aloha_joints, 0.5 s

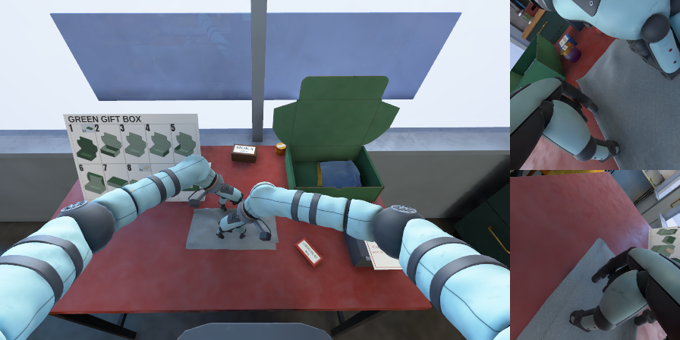R joints 56 18 -75 71 94 -50 -25, 413 70 825, 0 -1 -100, -1 100 -1, 30, tips 13 10 104, 13 69 105, 5 36 62. L joints 55 25 -63 52 117 -64 -55, 511 70 826, 0 0 -100, 0 100 0, 30, tips 13 -10 104, 13 -69 105, 5 -37 63. Torso joints 340. Base. Head 0 45. Camera 96 0 1470, 68 0 -74, 0 -100 0
[0.963, 0.433, -1.093, 0.899, 2.050, -1.113, -0.964, 0.37, 0.013, -0.010, 0.104, 0.013, -0.069, 0.105, 0.005, -0.037, 0.063, 0.977, 0.308, -1.302, 1.236, 1.634, -0.869, -0.428, 0.37, 0.013, 0.010, 0.104, 0.013, 0.069, 0.105, 0.005, 0.036, 0.062, 0.340, 0.000, 0.000, 0.000, -0.001, 0.786]

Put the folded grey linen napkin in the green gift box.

[0.952, 0.386, -1.076, 0.807, 2.055, -1.114, -1.032, 0.37, 0.013, -0.010, 0.104, 0.013, -0.069, 0.105, 0.005, -0.037, 0.062, 0.955, 0.278, -1.299, 1.175, 1.636, -0.854, -0.483, 0.37, 0.013, 0.010, 0.104, 0.013, 0.069, 0.105, 0.005, 0.036, 0.062, 0.340, 0.000, 0.000, 0.000, -0.001, 0.785]
